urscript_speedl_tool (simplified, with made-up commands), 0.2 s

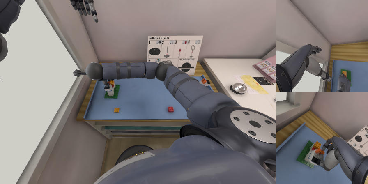R -187 451 406, 2 100 1, 3 -1 100, 6, tips 18 32 106, 18 60 108, 7 45 63, -10 43 56, -22 42 51. L -198 116 493, 0 100 0, 56 0 -83, 96, tips 15 12 123, 21 -106 124, 4 -106 125, -13 -107 122, -28 -104 102. Head -24 53. Camera 1427, 0 80 60, 100 0 0

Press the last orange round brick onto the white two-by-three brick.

right: speedl(in_tool([-0.002, -0.001, -0.001, 0.00, 0.00, 0.00]), a=5)
right: rq_move(218)
right: set_thumb([-0.003, -0.032, -0.002])
right: set_index([-0.005, 0.032, 0.000])
right: set_middle([0.000, -0.001, 0.008])
right: set_ring([0.001, 0.001, 0.006])
right: set_little([-0.003, 0.002, 0.005])
left: speedl(in_tool([0.000, 0.000, 0.000, 0.00, 0.00, 0.00]), a=5)
left: rq_move(0)
left: set_thumb([0.000, 0.000, 0.000])
left: set_index([0.000, 0.000, 0.000])
left: set_middle([0.000, 0.000, 0.000])
left: set_ring([0.000, 0.000, 0.000])
left: set_little([0.000, 0.000, 0.000])
set_head([0.00, 0.00])
